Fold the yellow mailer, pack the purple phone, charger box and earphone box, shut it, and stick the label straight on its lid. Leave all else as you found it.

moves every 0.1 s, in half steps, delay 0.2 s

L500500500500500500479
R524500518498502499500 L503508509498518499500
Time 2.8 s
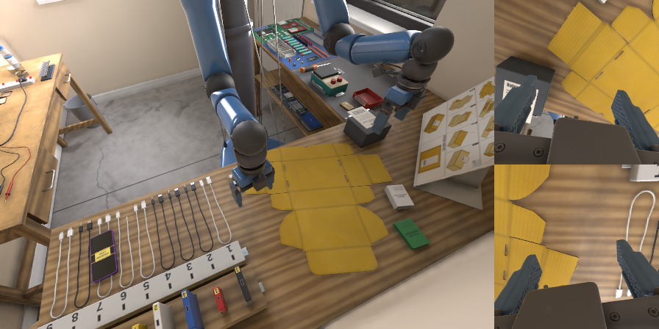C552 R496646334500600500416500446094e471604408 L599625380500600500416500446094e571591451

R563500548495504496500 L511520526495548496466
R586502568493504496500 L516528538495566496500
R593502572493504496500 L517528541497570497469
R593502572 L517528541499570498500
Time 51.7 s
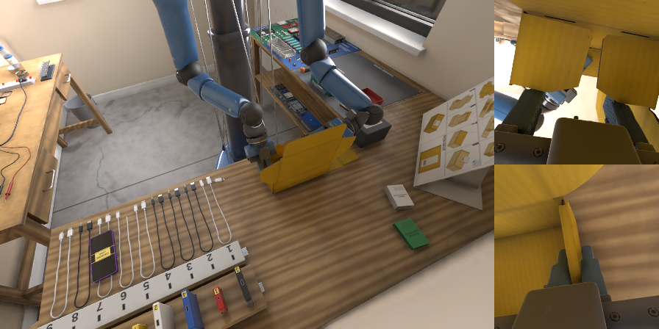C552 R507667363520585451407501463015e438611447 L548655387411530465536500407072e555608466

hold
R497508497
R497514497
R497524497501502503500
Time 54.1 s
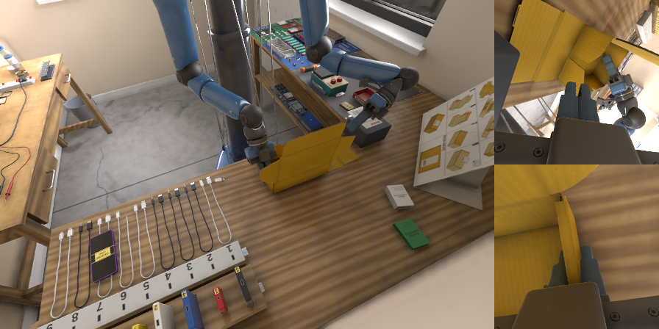C552 R507670362520584450407500463013e438611446 L586649402430559460453420464000e562608470

R496518498507502490500 L528514510466518472500
R494518498511502479500
R494518498516502474500
R494518498516502474500
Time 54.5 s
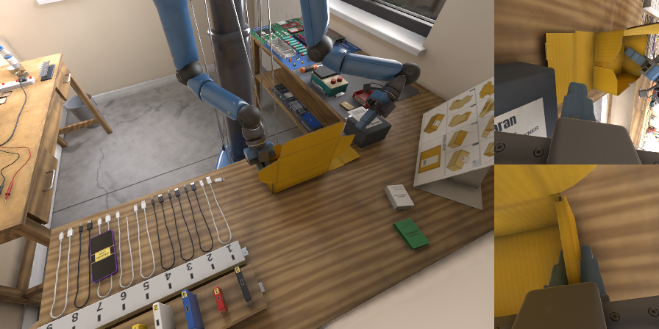C552 R507670362527584453408509463013e437611448 L593652405437562454433426493000e562608472

R496518498514502478500 L494504493
R498518499511502485500 L485506489500502500500
R500518500508502492500 L457512477
L435516468
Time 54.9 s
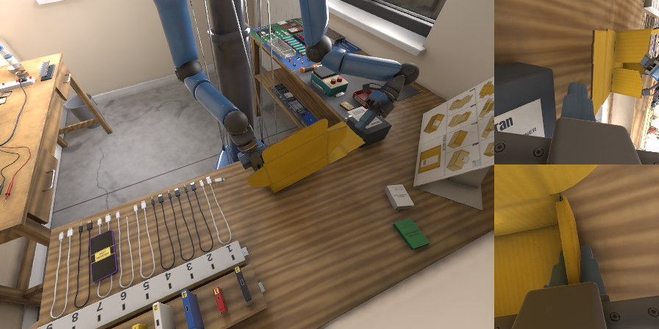C552 R506670362541581459411528464013e437610450 L591652404436562454433426493000e561608472

R500518500501500507500 L442512473
R500518500496500515500 L464506482
R504518502493500521500 L477504488501500503500
R504518502493500521500 L481504489501500503511
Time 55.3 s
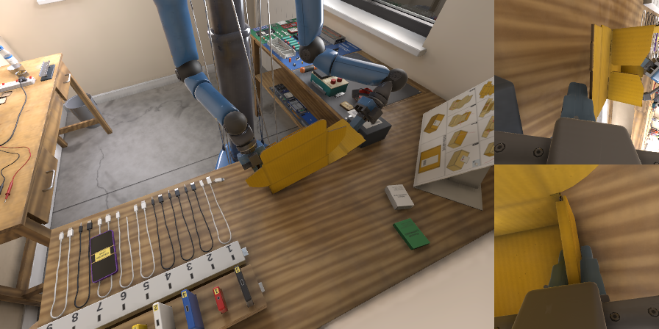C552 R506670362537583457409522464013e437610450 L581654400437562454433426493000e555610474

R502520501493500521500 L482502490499500502500
R502520501493500521500 L479496489498500504540
R500518500496500515500 L469484480497502507540
R498518499499502508500 L459476474495504511540
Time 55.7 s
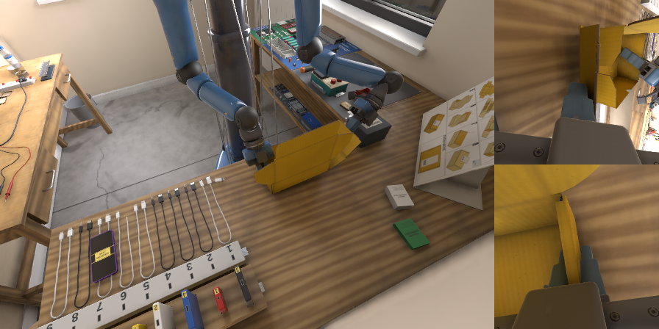C552 R507670362523584452407504463013e438611447 L576654398435561454434425493009e553610475

R498518499500502504500 L449482467494504515537
L441490464494504513500
L446494468497502503500
L453496473501498494500
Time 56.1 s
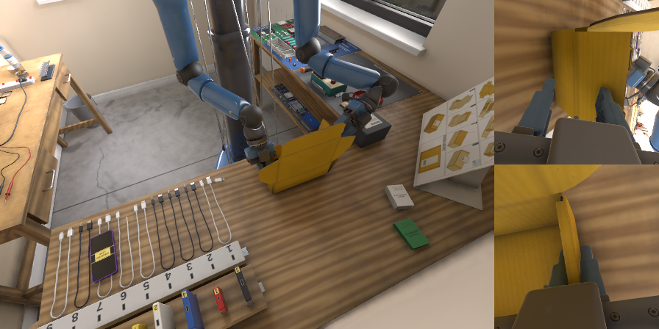C552 R507670362520584450407500463013e438611446 L565650391429553454441419498060e551610475

L456504475504494485500
L458512476505492478500
L466526479507492475500
L473536482509490469500
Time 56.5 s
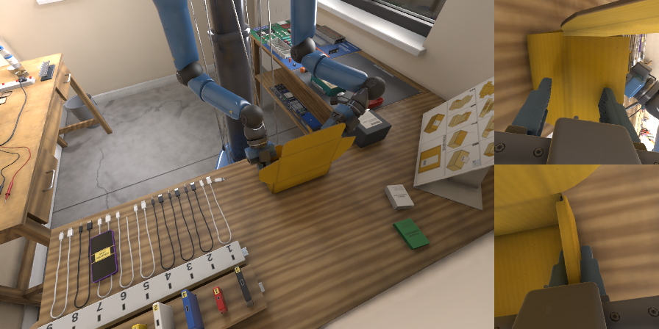C552 R507670362520584450407500463013e438611446 L555651386437561453433426495060e546611479

L485540485506488466500
L495540487503488462490
L502538486502486460500
L507532483500484459484
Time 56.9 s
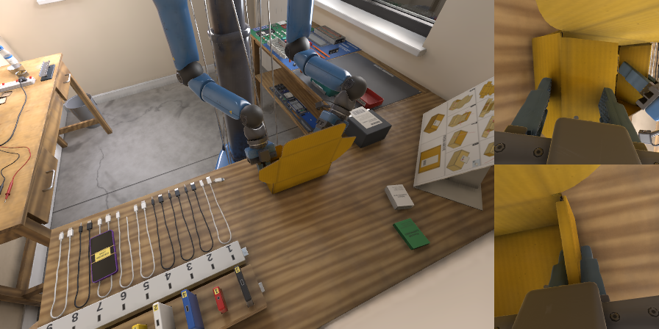C552 R507670362520584450407500464013e438611446 L551658383459577451417447485060e542611484

L508526486500482459500
L508526491500480459479
L510530491500480459500
R498518499 L507538490501482463490
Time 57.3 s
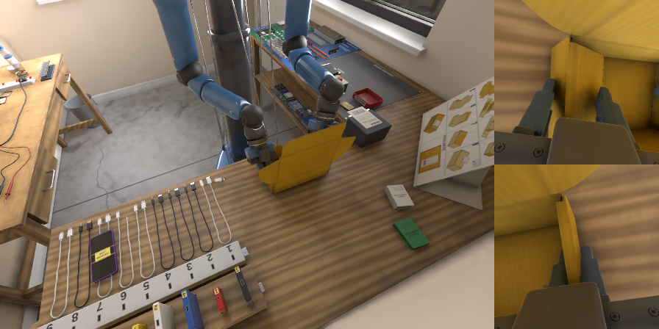C552 R507670362519584450407500464013e438611446 L553664381493585448407476473041e541611489

L506528492499486476490
L502516494500492489490
L509508499503494493490
L514504504505494493490
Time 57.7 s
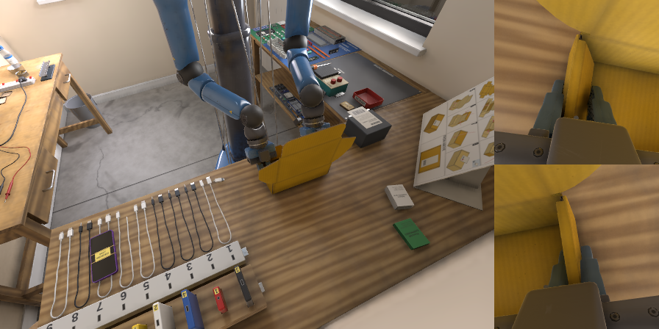C552 R507670362519584450407500464013e439611446 L555667381517584448407496463028e542611490

L514504502504494495490
L513506501504496495490
L511504500504496495490
L510502502503498497490
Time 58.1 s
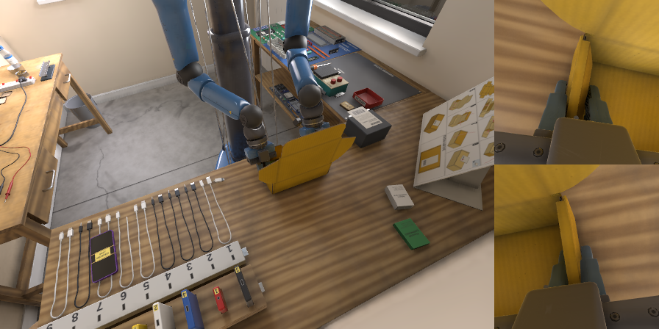C552 R507670362520584450407500464013e438611446 L556667381519584449408498462025e542611490

L508502501503498497490
L506504501504498495490
L506504501504498495490
L506504501503498497490
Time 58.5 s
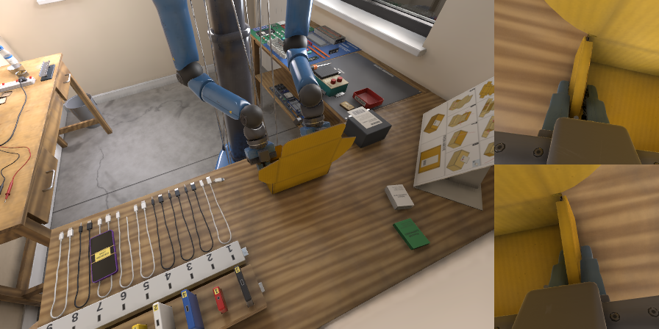C552 R507670362520584450407500464013e438611446 L556667381519584449408498461019e542611490

L504506500505498498491
L504504500506498496492
L503504499504498495492
L503504499503498497492
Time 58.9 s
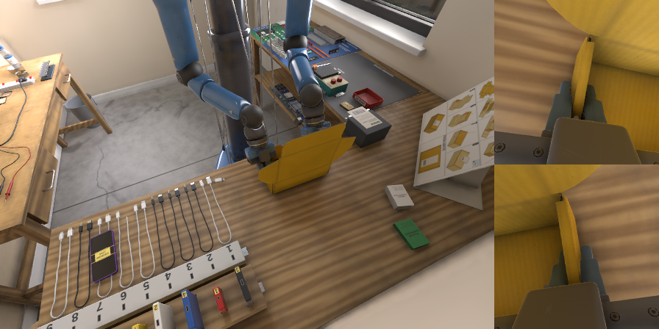C552 R507670362519584450407500464013e438611446 L557667382519584450408498461016e542611490

hold
hold
hold
L503500499
L503496499
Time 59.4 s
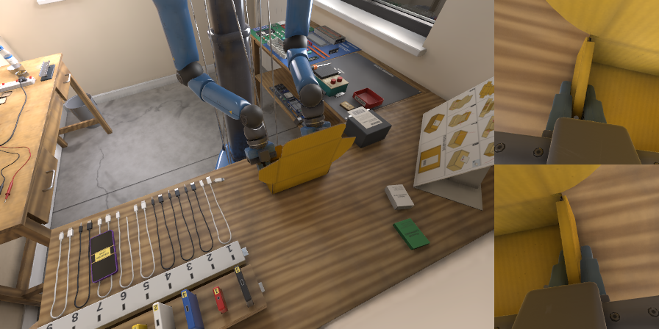C552 R507670362519584450407500464013e438611446 L557667382520584450408498461015e542611490

L503496499
hold
hold
hold
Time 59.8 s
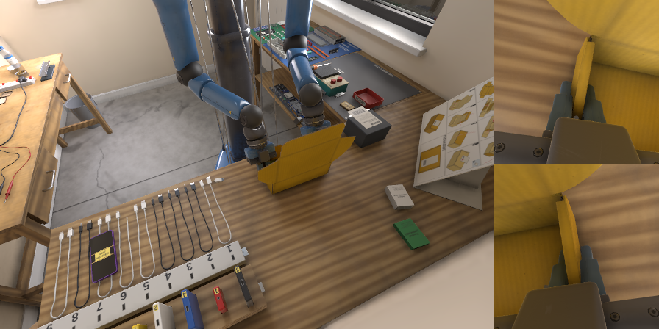C552 R507670362520584450407501464013e438611446 L557666382520584450408499461015e542611490

hold
L503500497
hold
L503502497
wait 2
L503498497
L503496497
L503496499
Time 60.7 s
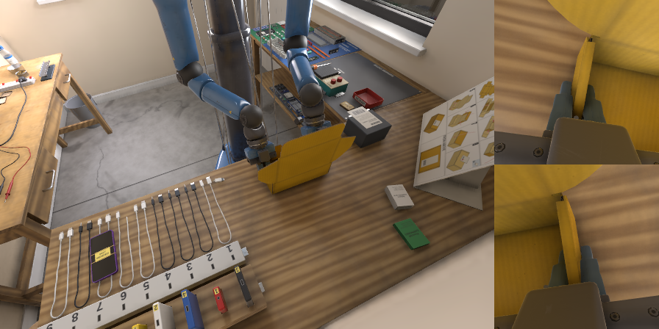C552 R507670362520584450407501464013e438611446 L557666382520584450408499461014e542611490

hold
hold
L503506499
L502514496
L501522498
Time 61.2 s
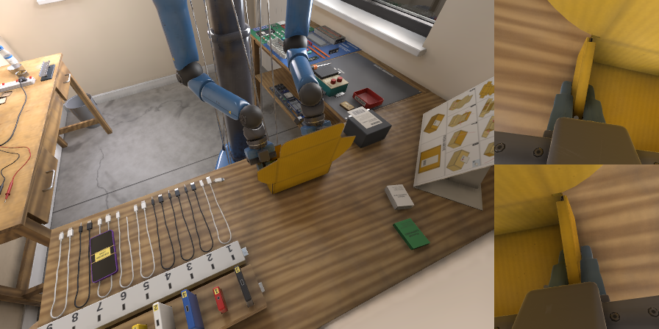C552 R507670362520584451407501464013e438611446 L557665382521584450408500462014e542611490

L501524498
L501530498
L501536498
L503538499
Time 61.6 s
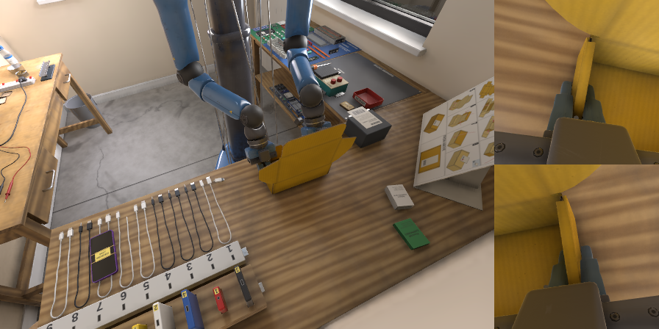C552 R507670362519584450407500464013e439611446 L557667382520584450408499462014e542611490

hold
hold
hold
L501522498504496500510
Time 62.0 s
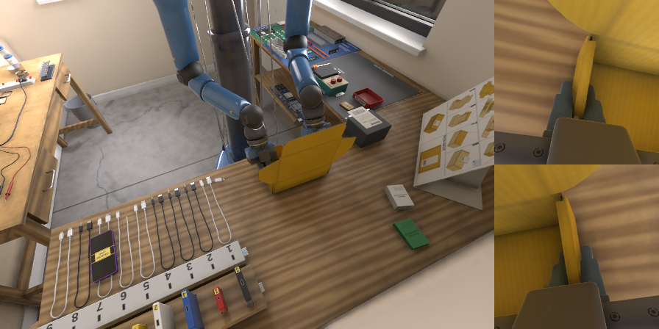C552 R507670362519584450407500464013e439611446 L557668381520584449408499462014e542611490

L500516500504496500507
L501514498
hold
L502504496501498498494
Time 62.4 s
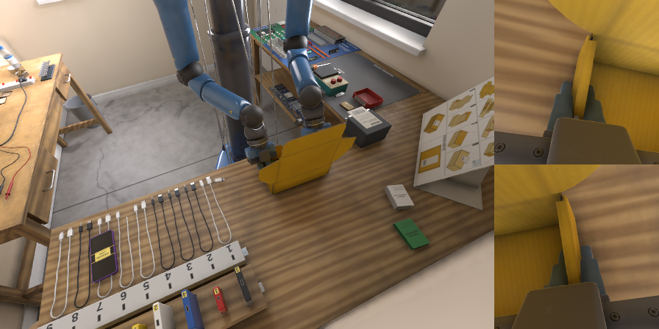C552 R507670362519584450407500464013e438611446 L557668381520584450408499462015e542611490

L501496498500498500485
L502494501
L500492500
hold
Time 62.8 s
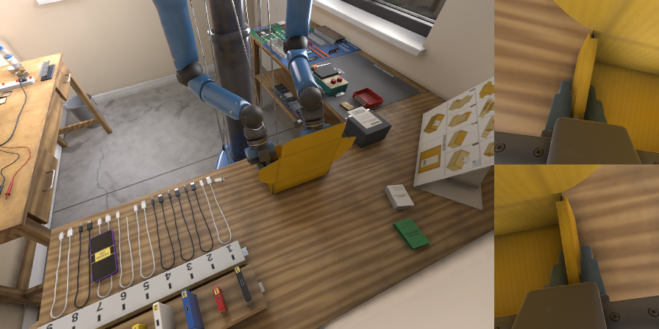C552 R507670362520584450407500464013e438611446 L557669381520585451408499461014e542611490

hold
hold
hold
hold
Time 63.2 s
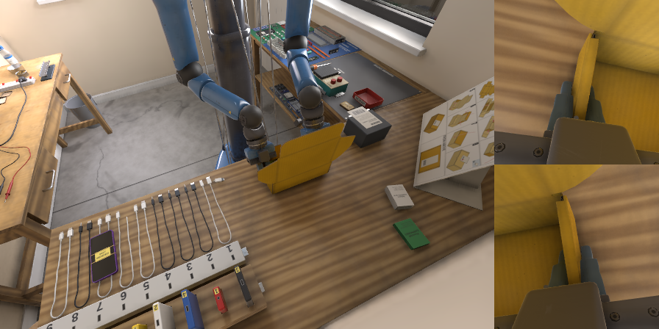C552 R507670362521584451407501463013e438611446 L557668382521585451408501461013e542611490

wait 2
L502506496
L502514496
L501520498
L501524498
L501530498
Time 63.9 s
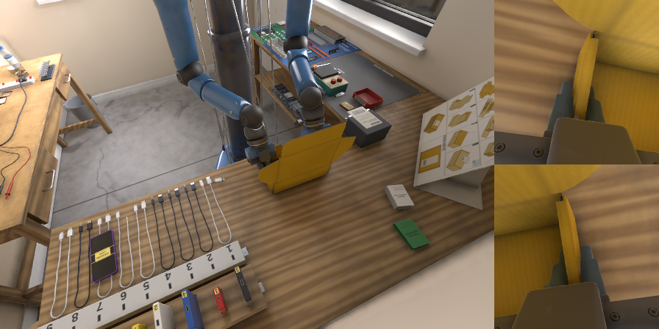C552 R507670362519584450407500464013e439611446 L557669382520584450408499461013e542611489

L501536498
L501538498
hold
hold
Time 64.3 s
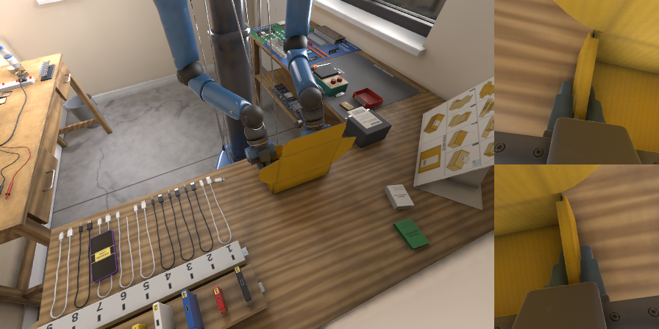C552 R507670362519584450407500464013e439611446 L557670381520584450408499462014e542611489

hold
hold
R497512501 L500526500
R496506498 L500518500
R499506493 L501510498
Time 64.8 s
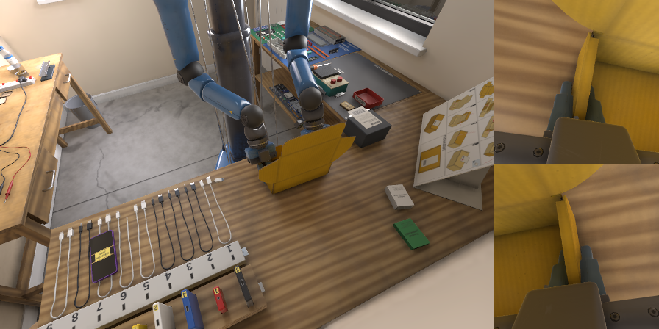C552 R507670362519584450407500464013e439611446 L557670381520584450408499462014e542611489

R503504484 L502504496
R508504471 L506502481
R513504460 L514502467
R515504461 L518502458
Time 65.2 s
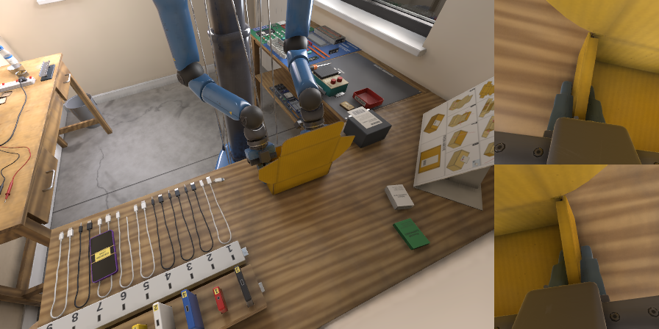C552 R508670360520585451407500463013e440611444 L557670380521584450408499461014e542611488

R512504468502504501511 L517504460502500501511
R505504483 L511502474
hold
R497504501500500500500
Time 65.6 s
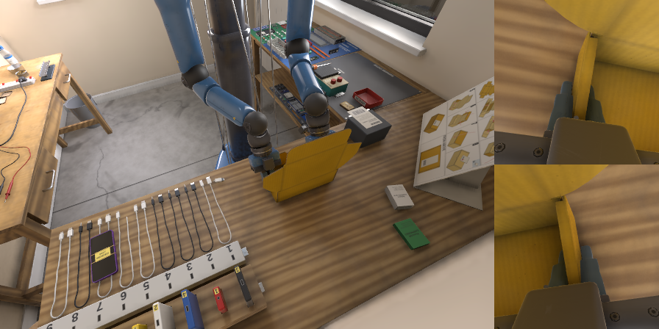C552 R511670352519585451407500464013e445611439 L561670372520585450407500462013e542611480

hold
hold
hold
hold
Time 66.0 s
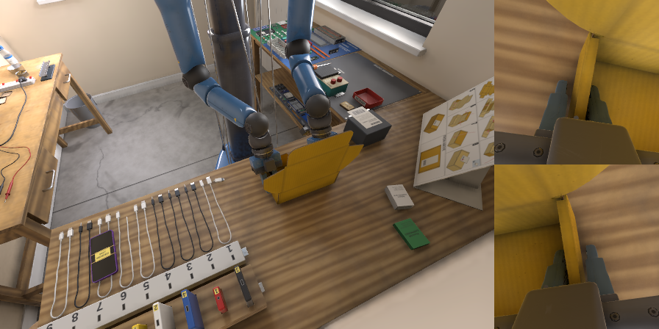C552 R511670352519585451407500464024e445611439 L561670372520585451408499461024e542611479

hold
hold
L497502501
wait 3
R497486501
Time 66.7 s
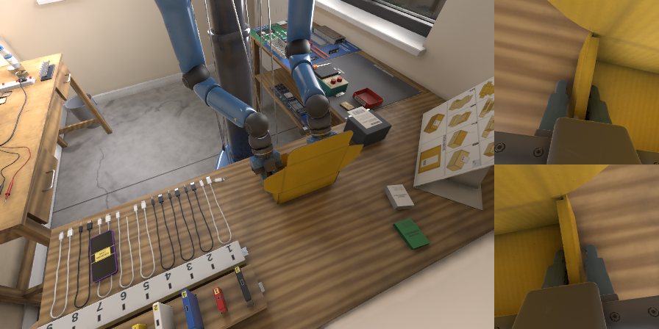C552 R511670352519585451407500464024e445611439 L561670372520585451408499461024e542611479

R497462503 L500502500
R496422509
R490394518499498502500
R477412523501490509500
